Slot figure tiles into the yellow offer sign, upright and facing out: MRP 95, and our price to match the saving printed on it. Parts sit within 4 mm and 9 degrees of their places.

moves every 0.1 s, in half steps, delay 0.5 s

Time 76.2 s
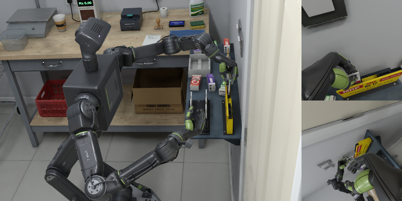C536 R522750565522447582569568525026t515526625i524568626m507567626r490540566l479539559e424789506 L567766630500591458400502504000t515461624i524447625m506446625r490458556l478458551e503753711

L499496503t499500500i500501500m500501500
Lt500502500i500498500m500498500
L498494501t500504500i500496500m500495500
L498478501t500510500i500489500m500488500r500501502l500501501
L495460502i500489500m500490500r500503503l500502504
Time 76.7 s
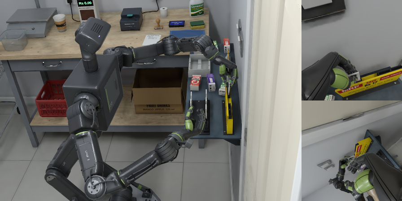C536 R522750565522447582569567525026t515526625i524568626m507567626r490541566l479539559e424789506 L566768630500591458400502504000t515461624i524447625m506446625r490458556l478458551e503755711

L481444506t500505500i500492500r500501506l500501503
L462442512i500497500r500501504l501501505
L435468522498500501500r500500503
L415504530496500502500r500500502l500500503e469506559
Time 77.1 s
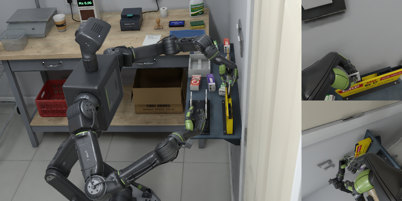C536 R522750565523447582569568525026t515526625i524568626m507567626r490540566l479539559e424789506 L567768630500591458400502504004t515464624i524445625m506444625r490458556l478458551e503754711

L406522534496500502500r500500502l500500502
L404526535497500503500r500500502l500500502
L405526533497500503500r500500502
L405528533497502503500r500500502
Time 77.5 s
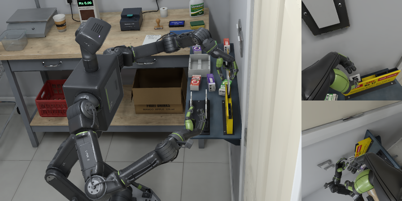C536 R522750565522447582569567525026t515526625i524568626m507567626r490541566l479539559e424789506 L563757631500591458400502503022t515472624i524435625m506435625r490460561l478460555e503750711

L414538529497502503500
L432550523497500503500
L456564515
L479574507
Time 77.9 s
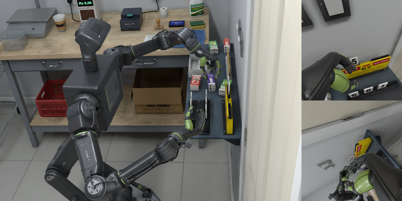C536 R522750565522447582569567525026t515526625i524568626m507567626r490540566l479539559e424789506 L544760638500589455400501503022t515471624i524435625m506434625r490460564l478460558e495752724

L492572501
L497558499e485512511
L500544500
L498530501
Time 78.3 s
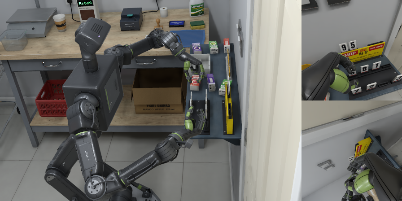C536 R522750565522447582569567525026t515526625i524568626m507567626r490541566l479539559e424789506 L526768643499588453400500503022t515471624i524435625m506434625r490460566l478460559e485755736

L496518502
L498504501
hold
hold
